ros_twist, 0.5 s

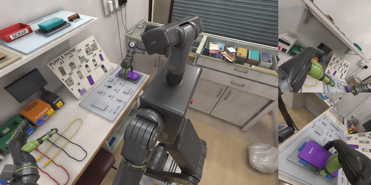R 439 -305 30, 1 3 -100, -2 100 3, 82, tips 15 -2 124, 23 96 125, 6 95 126, -10 42 60, -22 40 55. L 386 374 309, 29 -94 -18, -95 -28 -11, 96, tips 15 12 123, 21 -106 124, 4 -106 125, -13 -107 122, -28 -104 102. Base. Camera -57 413 773, 33 -58 -75, -88 -48 -1

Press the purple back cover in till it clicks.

right_twist: {linear: {x: 0.001, y: 0.001, z: 0.029}, angular: {x: 0.00, y: 0.00, z: 0.00}}
right_gripper: {position: 0.082}
right_thumb: {thumb_x: 0.000, thumb_y: 0.000, thumb_z: 0.000}
right_index: {index_x: 0.000, index_y: 0.000, index_z: 0.000}
right_middle: {middle_x: 0.000, middle_y: 0.000, middle_z: 0.000}
right_ring: {ring_x: 0.000, ring_y: 0.000, ring_z: 0.006}
right_little: {little_x: -0.001, little_y: 0.000, little_z: 0.004}
left_twist: {linear: {x: 0.000, y: 0.000, z: 0.000}, angular: {x: 0.00, y: 0.00, z: 0.00}}
left_gripper: {position: 0.096}
left_thumb: {thumb_x: 0.000, thumb_y: 0.000, thumb_z: 0.000}
left_index: {index_x: 0.000, index_y: 0.000, index_z: 0.000}
left_middle: {middle_x: 0.000, middle_y: 0.000, middle_z: 0.000}
left_ring: {ring_x: 0.000, ring_y: 0.000, ring_z: 0.000}
left_little: {little_x: 0.000, little_y: 0.000, little_z: 0.000}
cmd_vel: {linear: {x: 0.000, y: 0.000}, angular: {z: 0.000}}
